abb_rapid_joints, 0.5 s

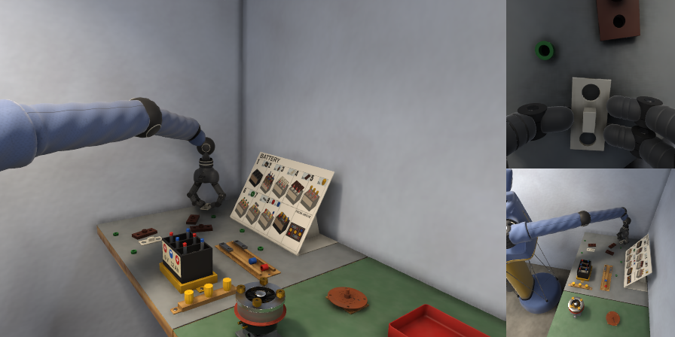R joints 94 -14 -136 26 -69 43 22, 1029 86 24, 0 0 -100, -43 90 0, 29, tips 0 -28 159, 15 24 159, -15 24 160. Torso joints 684. Base. Camera -54 -1042 558, 76 61 -23, 63 -78 1
MoveAbsJ [93.9,-14.2,-136.0,26.3,-68.6,42.5,22.2], vmax, fine, tool0;
g_MoveTo 29.2;
Set_thumb [0.0,-27.7,158.8];
Set_index [15.2,24.0,159.5];
Set_middle [-15.2,23.9,159.9];
Set_torso [684.1];
Set_base [0.0,0.0,0.0];

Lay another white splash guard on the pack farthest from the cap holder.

MoveAbsJ [94.3,-13.3,-134.2,28.0,-68.8,40.8,22.4], vmax, fine, tool0;
g_MoveTo 14.3;
Set_thumb [0.0,-24.6,157.3];
Set_index [15.2,22.5,158.8];
Set_middle [-15.2,21.4,159.0];
